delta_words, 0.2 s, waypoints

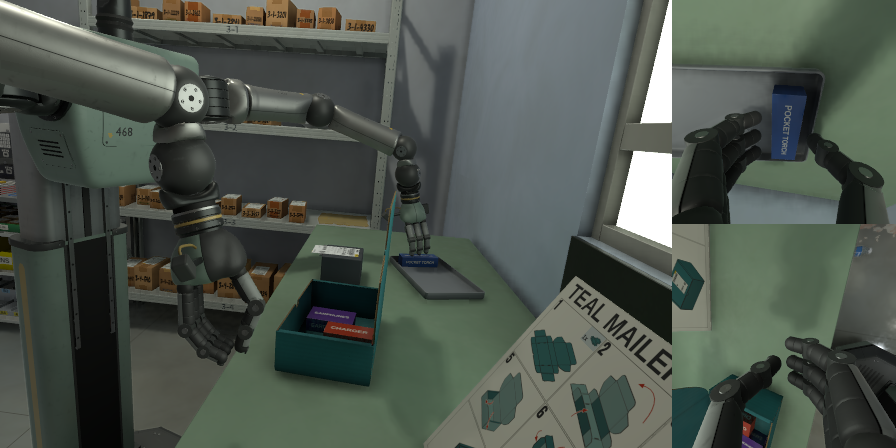R -114 279 482, 31 94 -15, -95 29 -12, 5, tips 0 -12 145, 23 11 146, 0 10 146, -23 10 147. L 278 350 1262, 22 98 3, -13 0 99, 52, tips 0 35 144, 23 -34 147, 0 -34 147, -23 -34 147. Base. Camera 1218, 2 23 97, 100 -7 0

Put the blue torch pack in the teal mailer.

R right 0 tipaway 0 open 1t500500500i500500500m500500500r500500500 L right 2 down 26 tipaway 0 open 1t500500500i500500500m500501500r500500500 B500500500
